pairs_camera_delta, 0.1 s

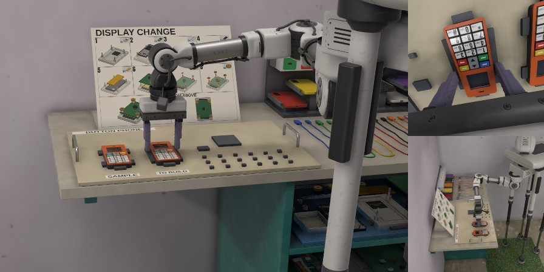R -105 22 1725, -3 94 33, -96 6 -26, 65. Base. Camera 633, 3 -94 -33

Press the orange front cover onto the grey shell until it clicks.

position x=-1 y=-6 z=+2 rotation rx=-0.1 ry=+0.0 rz=+0.0 grip=-27 | base forward=+0 left=+0 turn_left=+0.0
